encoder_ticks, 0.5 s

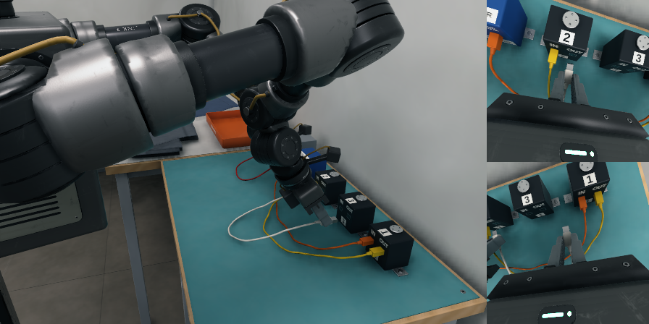R joints 105 6 -129 112 -66 -28 29, 557 -146 85, 52 -14 -84, -26 -97 0, 14. L joints 97 0 -125 86 -47 -22 -16, 637 16 55, 53 -10 -84, -19 -98 0, 14. Torso joints 721. Base. Camera 97 -634 522, 43 79 -43, 88 -48 0
3242,2120,580,3317,1301,1729,2380,14,3151,2048,621,3021,1517,1795,1866,14,721,0,0,2048

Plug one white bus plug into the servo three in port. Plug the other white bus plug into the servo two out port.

3230,2142,598,3313,1300,1716,2333,0,3134,2055,631,2991,1535,1802,1813,0,721,0,0,2048
